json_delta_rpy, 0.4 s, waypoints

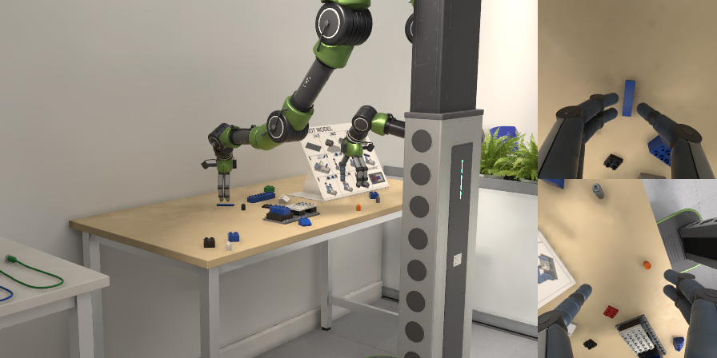R 330 -177 883, 0 0 -100, -94 34 0, 98, tips 0 -58 145, 12 57 146, -12 57 146. L 690 101 818, 0 0 -100, 63 -77 0, 25, tips 0 22 145, 12 -20 147, -12 -20 147. Base. Camera -1076 1775 1310, 67 -72 -17, -73 -68 0

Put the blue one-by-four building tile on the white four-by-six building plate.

{"right": {"position": {"x": 0.1, "y": -0.2, "z": -0.1}, "thumb": {"thumb_x": 0.0, "thumb_y": 0.5, "thumb_z": -0.5}, "index": {"index_x": 0.0, "index_y": -0.2, "index_z": -0.2}, "middle": {"middle_x": 0.0, "middle_y": -0.2, "middle_z": -0.2}}, "left": {"position": {"x": 0.8, "y": -1.4, "z": -22.3}, "rotation": {"roll": 0.0, "pitch": -0.1, "yaw": -0.5}, "thumb": {"thumb_x": 0.0, "thumb_y": 0.1, "thumb_z": 0.0}, "index": {"index_x": 0.0, "index_y": -0.1, "index_z": -0.1}, "middle": {"middle_x": 0.0, "middle_y": -0.1, "middle_z": -0.1}}, "base": {"forward": 0.2, "left": 0.2, "turn_left": 0.0}}
